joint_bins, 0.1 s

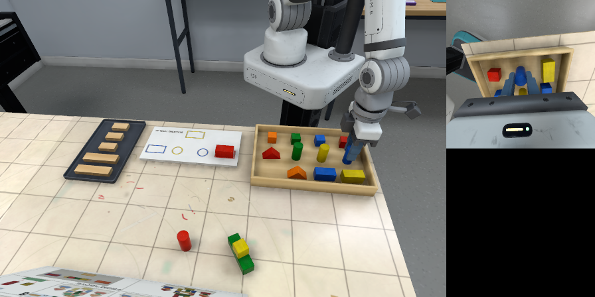R joints -60 32 120 0 29 113, 282 389 46, 0 -1 -100, 79 61 -1, 23. Torso joints 437. Base. Camera 847 526 566, -47 -53 -71, -72 70 -4

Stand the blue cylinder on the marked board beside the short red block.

128 124 128 128 132 128 0 128 128 128 128
